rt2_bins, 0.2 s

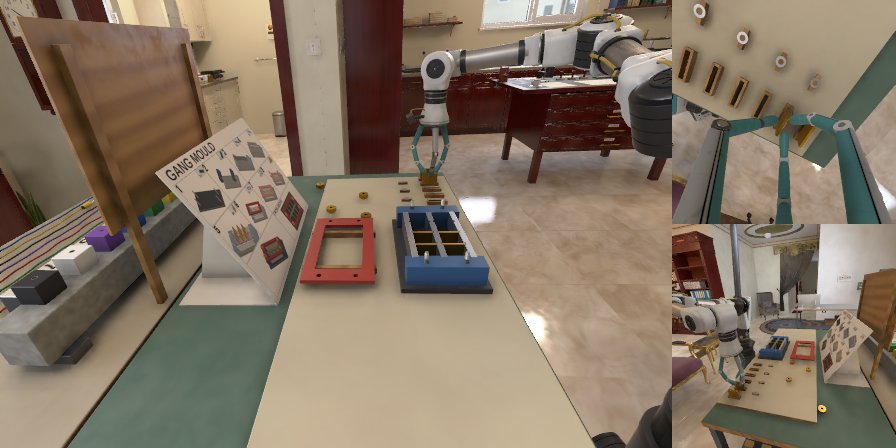R 224 -707 56, 0 0 -100, -21 -98 0, 20, tips 0 -17 199, 14 8 199, -14 9 200. Base. Camera 605 230 417, -8 -88 -47, -99 12 -6

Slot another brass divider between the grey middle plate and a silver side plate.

0 128 128 123 128 128 128 225 128 128 128 128 128 128 128 128 128 128 128 128
